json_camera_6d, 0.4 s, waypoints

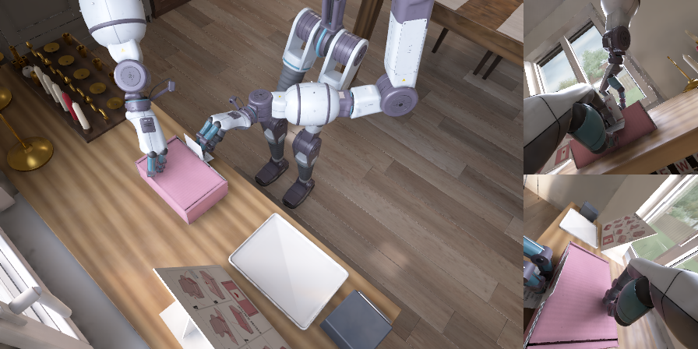R -301 -21 1030, -17 67 72, 40 71 -57, 0, tips 17 51 150, 32 62 155, 4 65 156. L -183 -75 1125, -58 81 10, 30 11 95, 17, tips 21 -39 153, 30 -77 155, 6 -76 154. Camera 1720, 6 -55 -83
{"right": {"position": [-0.301, -0.021, 1.030], "rotation": [0.898, -0.190, 0.396, 0.404, 0.713, -0.573], "gripper": 0.000, "thumb": [0.017, 0.051, 0.150], "index": [0.032, 0.062, 0.155], "middle": [0.004, 0.065, 0.156]}, "left": {"position": [-0.183, -0.075, 1.125], "rotation": [-0.754, -0.581, 0.306, 0.304, 0.105, 0.947], "gripper": 0.017, "thumb": [0.021, -0.039, 0.153], "index": [0.030, -0.077, 0.155], "middle": [0.006, -0.076, 0.154]}}

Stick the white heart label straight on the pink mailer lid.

{"right": {"position": [-0.283, -0.031, 1.049], "rotation": [0.896, -0.187, 0.402, 0.404, 0.717, -0.568], "gripper": 0.000, "thumb": [0.022, 0.075, 0.141], "index": [0.031, 0.047, 0.148], "middle": [0.005, 0.055, 0.150]}, "left": {"position": [-0.183, -0.074, 1.126], "rotation": [-0.754, -0.581, 0.306, 0.304, 0.103, 0.947], "gripper": 0.017, "thumb": [0.021, -0.039, 0.153], "index": [0.030, -0.077, 0.155], "middle": [0.006, -0.077, 0.154]}}
